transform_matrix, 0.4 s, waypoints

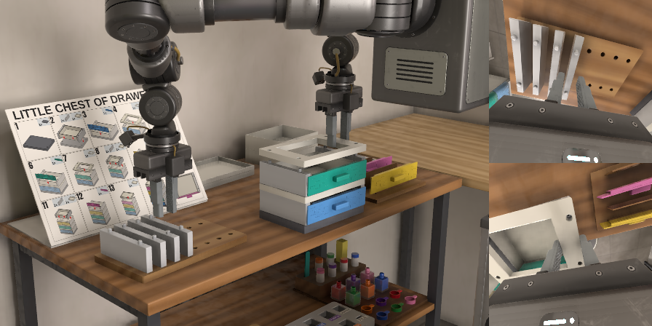R 373 -70 941, 0 0 -100, -10 -100 0, 34. L 458 386 875, 0 0 -100, 0 -100 0, 24. Camera -587 1286 1361, 65 -71 -28, -74 -68 0
right matrix: 0.995 -0.099 -0.003 0.373 -0.099 -0.995 -0.001 -0.070 -0.003 0.001 -1.000 0.941; gripper: 0.034
left matrix: 1.000 -0.005 0.000 0.458 -0.005 -1.000 -0.002 0.386 0.000 0.002 -1.000 0.875; gripper: 0.024

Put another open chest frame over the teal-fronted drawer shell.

right matrix: 0.997 -0.073 -0.004 0.374 -0.073 -0.997 -0.001 -0.070 -0.004 0.001 -1.000 0.936; gripper: 0.024
left matrix: 1.000 -0.005 0.000 0.458 -0.005 -1.000 -0.003 0.386 0.000 0.003 -1.000 0.862
